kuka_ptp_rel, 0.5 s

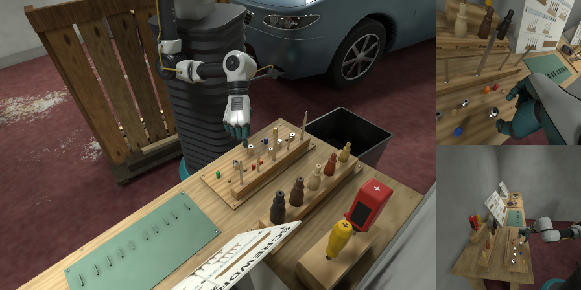R joints -4 15 106 -20 -86 76, 388 -393 69, 12 4 -99, 30 -95 0, 25, tips 15 19 125, 15 74 126, 6 43 74, -10 40 66, -21 39 60. Torso joints 432. Base. Camera 654 -923 598, -43 60 -68, 85 51 -9

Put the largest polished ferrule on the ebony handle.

PTP_REL {A1 0.21, A2 -0.29, A3 -0.33, A4 -0.29, A5 -0.03, A6 -0.07}
GRIP(24.3)
